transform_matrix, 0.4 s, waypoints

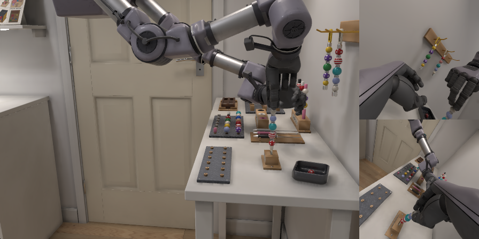R 569 -293 162, 0 0 -100, 1 100 0, 6, tips 15 33 125, 21 55 126, 5 55 126, -11 40 66, -27 38 60. L 620 -186 142, 0 -98 -19, -95 6 -29, 21, tips 15 -29 125, 22 -65 126, 5 -65 125, -12 -65 122, -32 -65 109. Base. Camera 481 -1140 338, -17 95 -25, 99 17 -2
right matrix: -1.000 0.007 -0.003 0.569 0.008 1.000 -0.003 -0.293 0.003 -0.003 -1.000 0.162; gripper: 0.006; thumb: 0.015 0.033 0.125; index: 0.021 0.055 0.126; middle: 0.005 0.055 0.126; ring: -0.011 0.040 0.066; little: -0.027 0.038 0.060
left matrix: -0.300 -0.954 -0.003 0.620 -0.184 0.060 -0.981 -0.186 0.936 -0.294 -0.193 0.142; gripper: 0.021; thumb: 0.015 -0.029 0.125; index: 0.022 -0.065 0.126; middle: 0.005 -0.065 0.125; ring: -0.012 -0.065 0.122; little: -0.032 -0.065 0.109
base: 0.000 0.000 0.000

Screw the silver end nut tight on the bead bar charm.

right matrix: -1.000 0.008 -0.003 0.569 0.008 1.000 -0.004 -0.293 0.003 -0.004 -1.000 0.162; gripper: 0.000; thumb: 0.016 0.047 0.121; index: 0.021 0.049 0.124; middle: 0.005 0.052 0.123; ring: -0.011 0.040 0.062; little: -0.027 0.038 0.056
left matrix: -0.300 -0.954 -0.003 0.619 -0.184 0.060 -0.981 -0.186 0.936 -0.293 -0.193 0.142; gripper: 0.020; thumb: 0.015 -0.030 0.124; index: 0.022 -0.065 0.125; ring: -0.013 -0.065 0.122
